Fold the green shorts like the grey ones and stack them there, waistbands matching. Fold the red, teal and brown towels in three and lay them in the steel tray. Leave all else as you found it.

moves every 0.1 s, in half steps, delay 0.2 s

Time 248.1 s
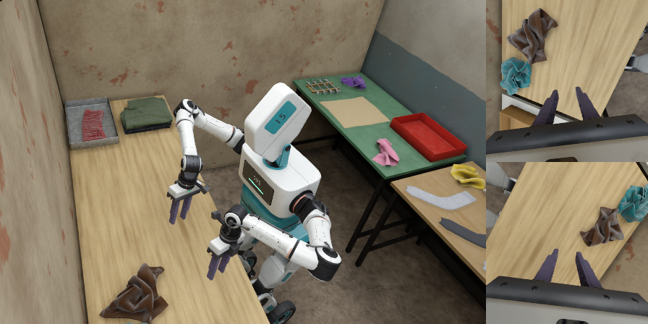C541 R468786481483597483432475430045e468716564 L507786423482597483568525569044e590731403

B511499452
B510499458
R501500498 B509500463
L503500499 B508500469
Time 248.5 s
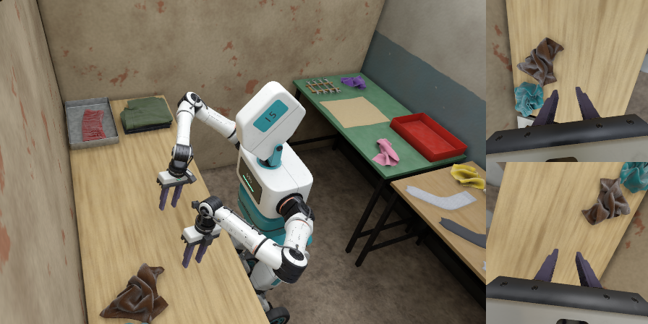C541 R456786496480597486422475442045e470716579 L486786432480597486578525558044e564731399

B506500474
B504500480
R500500500 B503500487
R501500498 B502500494
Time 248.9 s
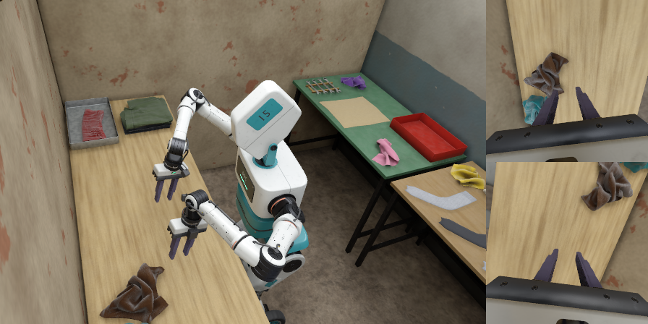C541 R451786505479597488417475450045e472716587 L475786439479597488583525550044e548731399

L501500498
hold
hold
hold
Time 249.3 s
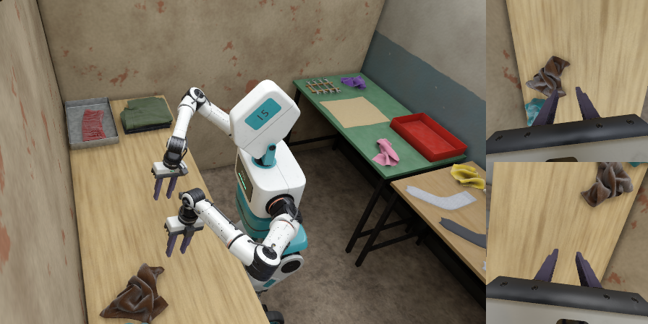C541 R450786507479597488416475451045e473716589 L473786441478597488584525549044e544731400

hold
L500502484500498500500
L501502465500496498500
L501506440502492499500
L499510421502490499500
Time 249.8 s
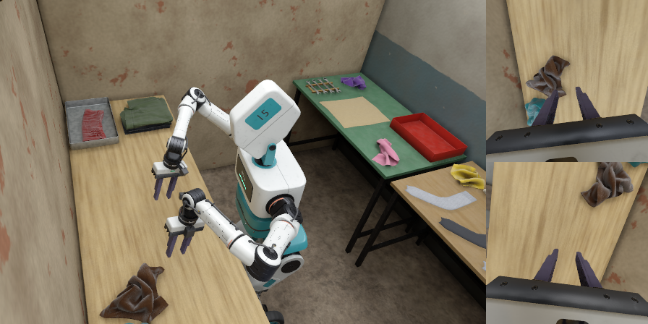C541 R450786507479597488416475451045e473716589 L473786439478597488583525549044e545731399

L500514405501488496500
L498518396501488496500e531518485
L496522394501488496500
L496526394500488498500
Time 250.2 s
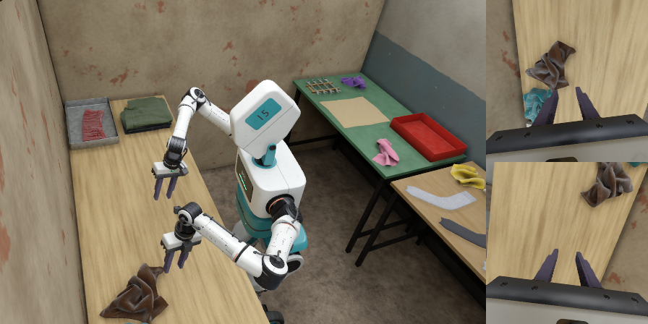C541 R450786507479597488416475451045e473716589 L473788423481597488580522555044e551736395

L496532394500486498500
L494536395500486498500
L491540399500488498500e499512498
L491546405500488498500
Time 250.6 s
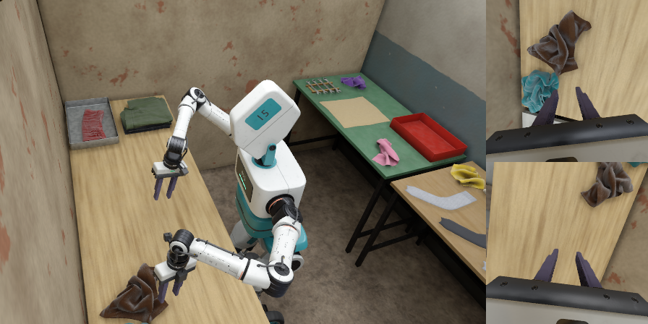C541 R450786507479597488416475451045e473716589 L472794399485598488575519563044e555741393

L491548415498490500500
L491546430498492500500
L493536449500494500500
L494524466500496500500
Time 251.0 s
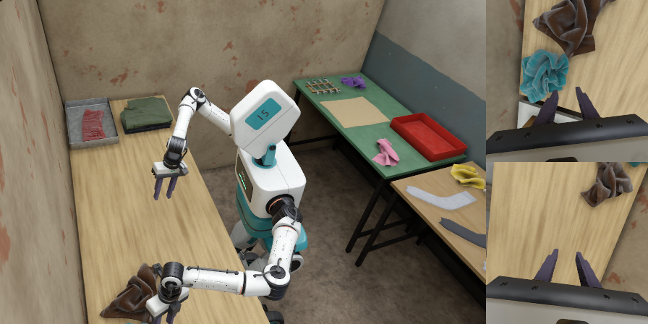C541 R450786507479597488416475451045e473716589 L471804378488599488569517570044e554744392

L496512483
hold
hold
hold
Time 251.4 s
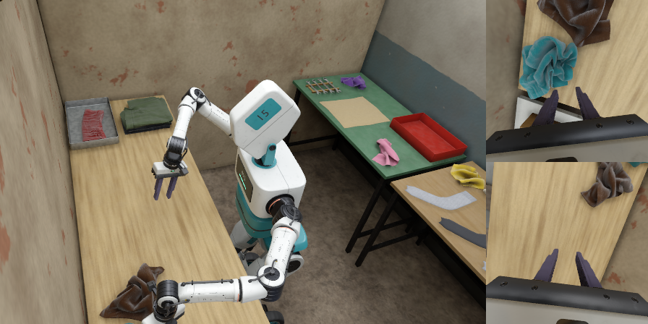C541 R450786507479597488416475451045e473716589 L470810370489599488567516572044e551747393

L499508498500502500500
L496516493500506500500
L493528488500512498500
L491536485503516497500
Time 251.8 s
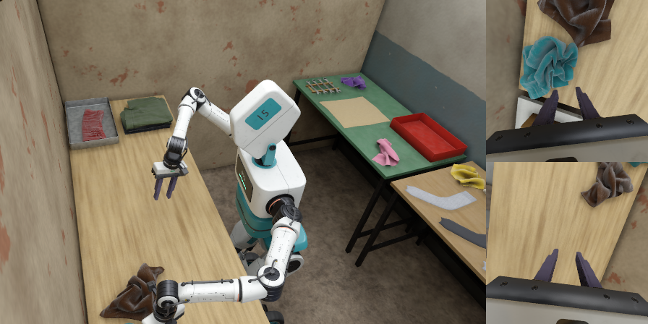C541 R450786507479597488416475451045e473716589 L469811369488599488568517572044e551747393

L491546485503516497500
L491552485502516499500
L491552487502514499500e482512508
L494548490500512498500e482512506
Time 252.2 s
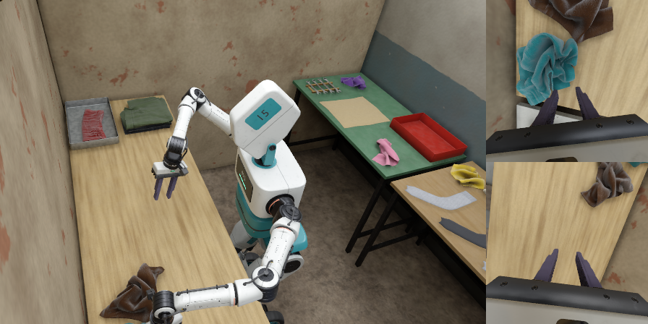C541 R450786507479597488416475451045e473716589 L468819366490599491575514564044e547750394

L495540495500508500500
L497536497500506500500
L499526498
L499518498500502500500
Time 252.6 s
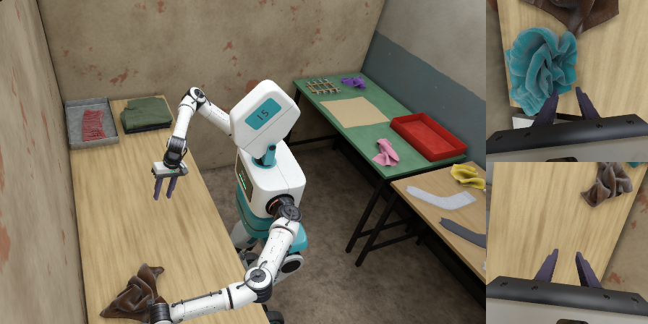C541 R450786507479597488416475451045e473716589 L466828364490599493581512558044e543754395

hold
L500506500
hold
hold
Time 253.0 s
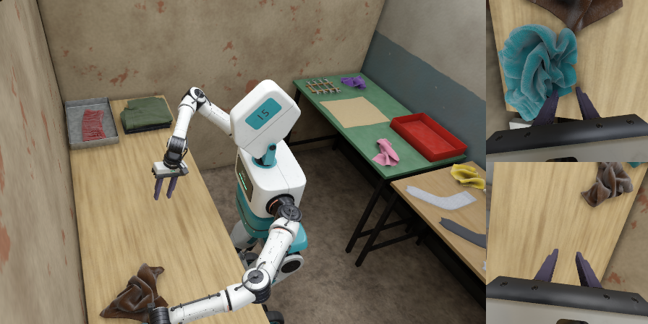C541 R450786507479597488416475451045e473716589 L466833364490599493582512556044e542756395

L500506500500500500492
hold
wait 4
L497504497498500501492
L493504494
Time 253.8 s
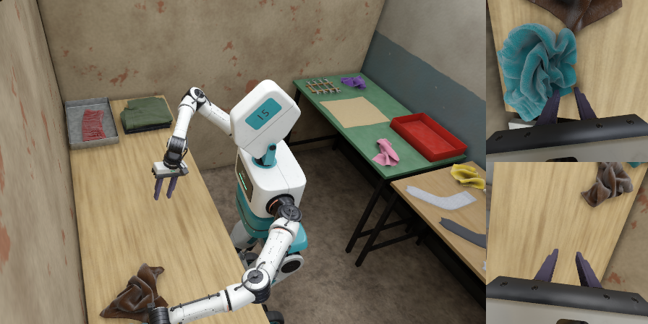C541 R450786507479597488416475451045e473716589 L466833364491599494582511556037e542756395

L493504494500500502490
L491504494500500502490
L491504494500500500493
L491504494
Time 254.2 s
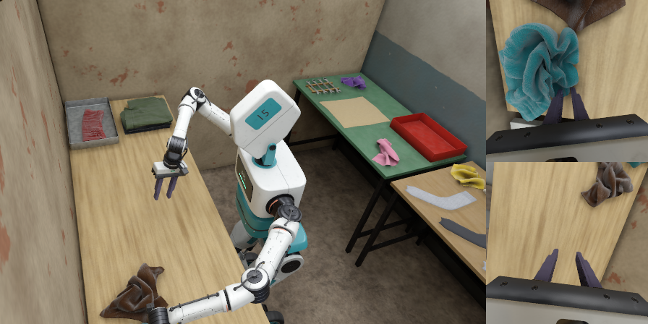C541 R450786507479597488416475451045e473716589 L465833363490599493582512556019e541756395

L491504494500500500490
L491504494
L493504494500500500494
L493502494500500500495
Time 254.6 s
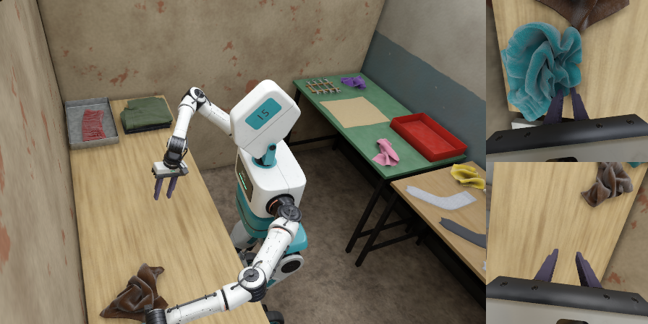C541 R450786507479597488416475451045e473716589 L463833362490599493582512556011e538756397

L493504496
L496504499
hold
L500504500500500500490
